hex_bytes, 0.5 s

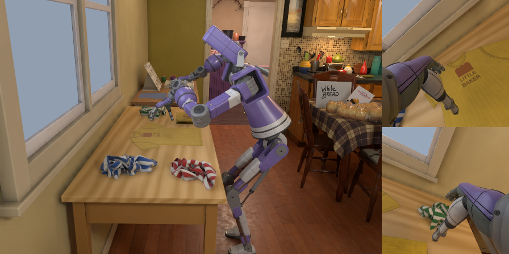R -87 443 2298, -40 91 -12, -91 -38 17, 96, tips 15 -12 123, 21 106 124, 4 106 125, -13 107 122. L -157 520 1802, 0 100 0, 100 0 1, 96, tips 15 12 123, 21 -106 124, 4 -106 125, -12 -107 122. Base. Camera 1450, 1 30 95, 100 -2 0

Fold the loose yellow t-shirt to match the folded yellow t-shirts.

885A7BA485878DDAE5000800800800800800800800800800800800800800800800800800800000800800800800800800800800800800800800800800800
